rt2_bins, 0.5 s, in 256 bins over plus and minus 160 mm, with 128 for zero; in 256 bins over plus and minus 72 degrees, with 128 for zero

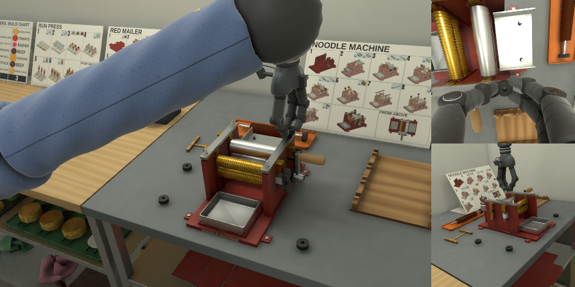R 469 -871 185, 0 0 -100, 74 -67 0, 17, tips 0 -20 176, 15 19 177, -15 20 178. Base. Camera -506 -666 760, 85 -1 -52, -7 -99 -11

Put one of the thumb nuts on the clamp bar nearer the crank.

0 129 129 130 128 128 105 220 128 118 130 128 134 129 128 137 130 128 128 128
